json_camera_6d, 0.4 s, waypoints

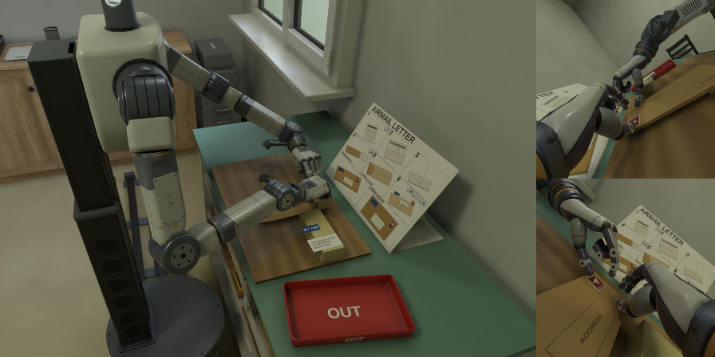R 163 64 1269, 37 51 77, 68 -72 15, 19, tips 15 30 125, 24 64 126, 7 64 126, -10 40 66, -21 39 59. L 136 19 1324, 21 97 -6, -26 12 96, 18, tips 15 -29 124, 21 -81 125, 7 -44 74, -10 -40 66, -23 -38 59. Base. Camera 854, 2 -80 -60
{"right": {"position": [0.163, 0.064, 1.269], "rotation": [-0.631, -0.473, 0.615, 0.682, -0.716, 0.149], "gripper": 0.019, "thumb": [0.015, 0.030, 0.125], "index": [0.024, 0.064, 0.126], "middle": [0.007, 0.064, 0.126], "ring": [-0.010, 0.040, 0.066], "little": [-0.021, 0.039, 0.059]}, "left": {"position": [0.136, 0.019, 1.324], "rotation": [-0.941, 0.189, -0.280, -0.262, 0.117, 0.958], "gripper": 0.018, "thumb": [0.015, -0.029, 0.124], "index": [0.021, -0.081, 0.125], "middle": [0.007, -0.044, 0.074], "ring": [-0.010, -0.040, 0.066], "little": [-0.023, -0.038, 0.059]}, "base": [0.000, 0.000, 0.000]}

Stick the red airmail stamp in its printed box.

{"right": {"position": [0.163, 0.068, 1.271], "rotation": [-0.631, -0.473, 0.615, 0.684, -0.714, 0.152], "gripper": 0.025, "thumb": [0.014, 0.024, 0.126], "index": [0.024, 0.064, 0.126], "middle": [0.007, 0.064, 0.126], "ring": [-0.010, 0.040, 0.066], "little": [-0.020, 0.039, 0.059]}, "left": {"position": [0.137, 0.022, 1.322], "rotation": [-0.941, 0.189, -0.281, -0.262, 0.117, 0.958], "gripper": 0.018, "thumb": [0.015, -0.029, 0.125], "index": [0.021, -0.081, 0.125], "middle": [0.007, -0.044, 0.074], "ring": [-0.010, -0.040, 0.066], "little": [-0.023, -0.038, 0.059]}, "base": [0.000, 0.000, 0.000]}
